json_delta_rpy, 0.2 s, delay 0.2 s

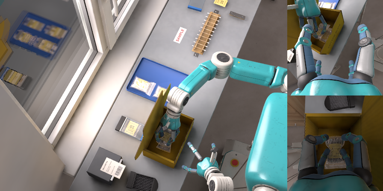R 528 132 88, 3 61 -79, 67 -60 -44, 47, tips 0 -30 123, 30 0 123, 0 30 123, -30 0 123. L 371 177 159, 50 -55 -67, -56 -80 23, 126, tips 0 73 123, 73 0 123, 0 -73 123, -73 0 123. Base. Camera 369 661 1808, 17 -36 -92, -93 -36 -3

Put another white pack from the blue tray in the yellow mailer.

{"right": {"position": {"x": -0.1, "y": 1.0, "z": -11.9}, "grip": 0.42, "thumb": {"thumb_x": 0.0, "thumb_y": -3.5, "thumb_z": 0.1}, "index": {"index_x": 2.7, "index_y": 0.0, "index_z": -0.1}, "middle": {"middle_x": 0.0, "middle_y": 3.1, "middle_z": 1.0}, "ring": {"ring_x": -4.7, "ring_y": 0.0, "ring_z": 0.2}}}
